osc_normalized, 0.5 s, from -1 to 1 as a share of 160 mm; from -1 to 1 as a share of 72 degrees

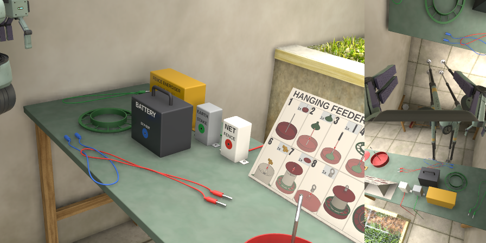R 450 222 1100, 0 0 -100, 0 -100 0, 120. Base. Camera -262 -1076 1465, 70 58 -40, 65 -75 5

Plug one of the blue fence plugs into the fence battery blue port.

[0.169, -0.212, -0.020, 0.000, 0.000, 0.000, -0.26, 0.000, 0.000, 0.000]
